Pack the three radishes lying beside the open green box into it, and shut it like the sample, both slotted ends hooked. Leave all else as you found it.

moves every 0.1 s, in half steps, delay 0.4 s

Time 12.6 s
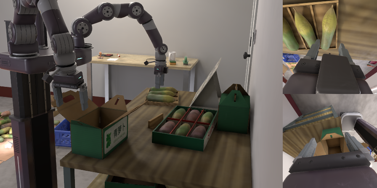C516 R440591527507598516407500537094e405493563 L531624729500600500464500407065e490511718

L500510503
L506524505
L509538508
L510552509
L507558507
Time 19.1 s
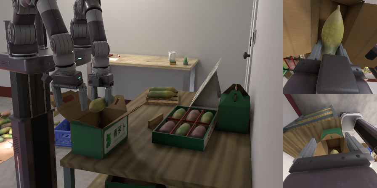C516 R440591527507598516407500537094e405493563 L459607577500600501407500536052e443502628

hold
hold
hold
L500496506
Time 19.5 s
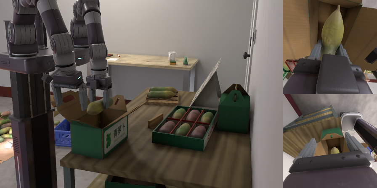C516 R440591527507598516407500537094e405493563 L458608576500600500407500537052e442505626

hold
hold
L500498503
hold
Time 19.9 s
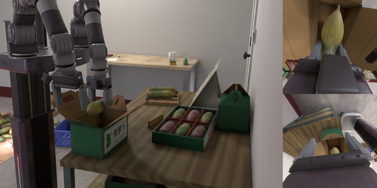C516 R440591527507598516407500537094e405493563 L458608576500600500407500537052e442505626

L496506504500500503500
L492522506503500508500
L488546508506500514500
L484570509507500519500
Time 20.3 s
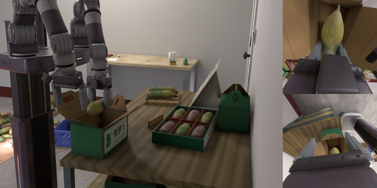C516 R440591527507598516407500537094e405493563 L458608576500600500407500537052e442505626

L482582511505500521500
L484584509505500515500
L488578508502500510500
L489574506500500506500
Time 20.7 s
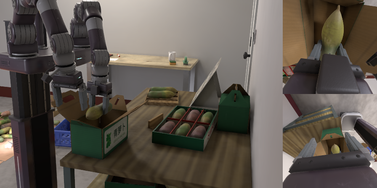C516 R440591527507598516407500537094e405493563 L456616577493600504408492537052e444510625

L492564506500500503500
L492550506
L495534503
L497520503
